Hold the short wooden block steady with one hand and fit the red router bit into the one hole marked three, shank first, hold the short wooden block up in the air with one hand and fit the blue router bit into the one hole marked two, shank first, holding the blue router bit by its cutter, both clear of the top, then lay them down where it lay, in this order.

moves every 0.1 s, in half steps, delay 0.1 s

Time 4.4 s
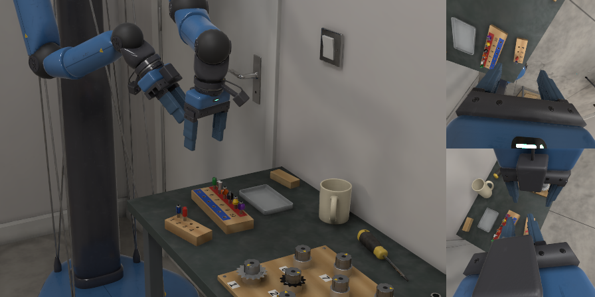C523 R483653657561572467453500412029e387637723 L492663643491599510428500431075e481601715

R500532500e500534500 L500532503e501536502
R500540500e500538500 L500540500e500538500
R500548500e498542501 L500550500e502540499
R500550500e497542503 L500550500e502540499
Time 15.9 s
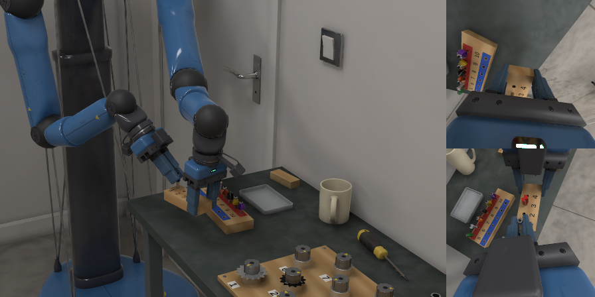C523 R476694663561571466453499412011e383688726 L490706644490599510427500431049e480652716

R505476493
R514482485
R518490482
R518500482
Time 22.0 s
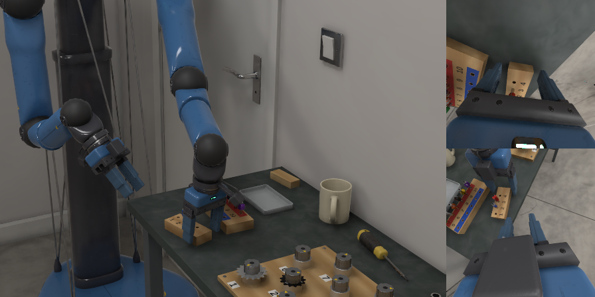C523 R451697649561571466453499412035e375689729 L490721644490599510428500431076e480651715

L509442511489500496500
L517460517478500493500
L521476521471500491500
L522484523468498490500
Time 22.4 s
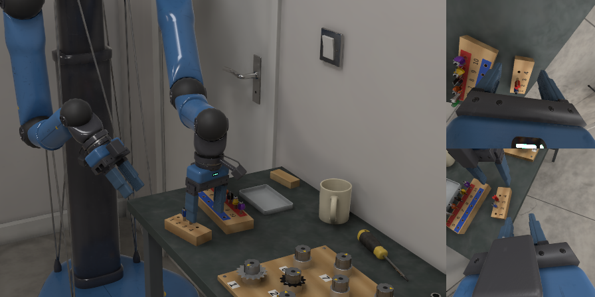C523 R451697649561571466453499412035e375689729 L493710646494600497427494432076e479661723

L522484523468498490500
L522484523470500489500
L521484521470500489500
L518486518474498491500
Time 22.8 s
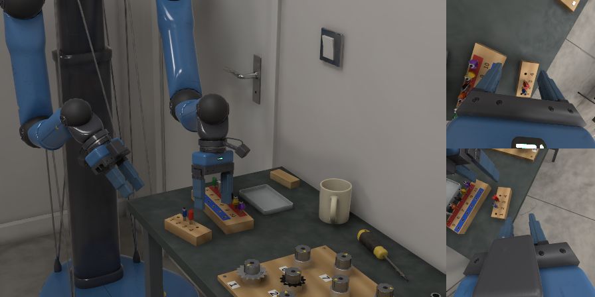C523 R451697649561571466453499412035e375689729 L498707651502596474427483434076e478674738

L516488515478500493500
L513490512482500494500
L508494506489500496500
hold
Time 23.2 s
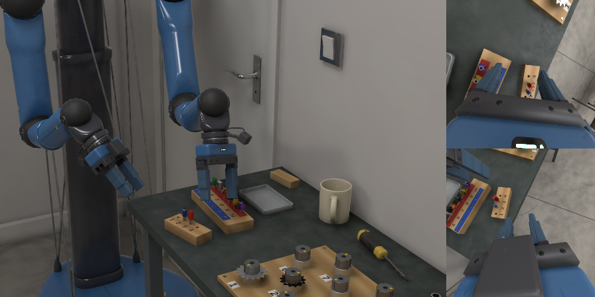C523 R451697649561571466453499412035e375689729 L501704654507591459426477436076e476680749

L500500500
hold
hold
hold
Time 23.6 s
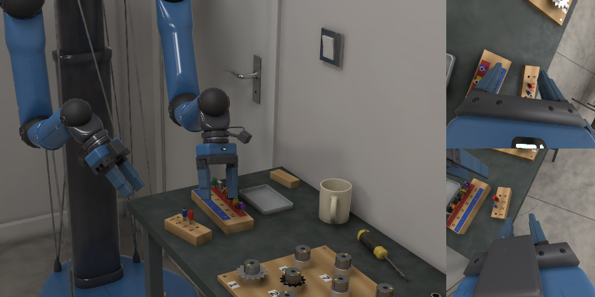C523 R451697649561571466453499412035e375689729 L501704654507591458426477437076e476681750

hold
hold
hold
hold
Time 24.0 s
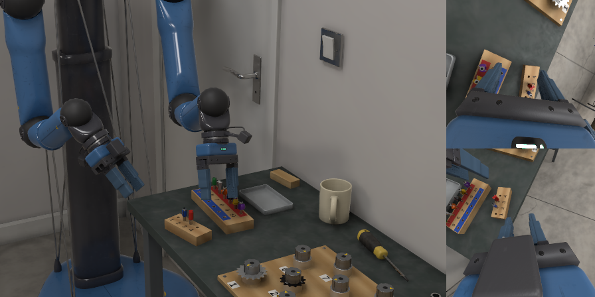C523 R451697649561571466453499412035e375689729 L501704654507591458426477437076e476681750

done
